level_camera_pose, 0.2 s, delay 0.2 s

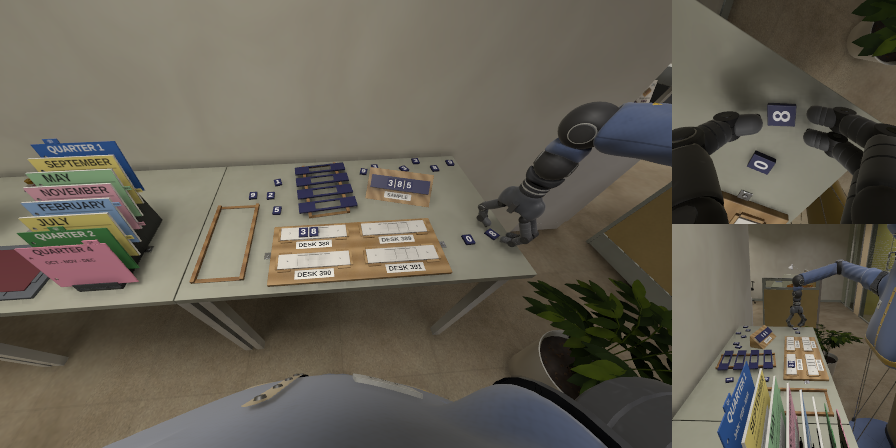R 522 583 457, 0 100 0, 52 0 -85, 47, tips 0 -36 159, 15 34 160, -15 34 160. Base. Head 1 50. Camera 606, 0 76 65, 100 1 0
R631646364500600500552500415047t500500500i500500500m500500500 B500500500 E500500

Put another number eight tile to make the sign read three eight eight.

R630647364500600500553500415045t500502500i500498500m500498500
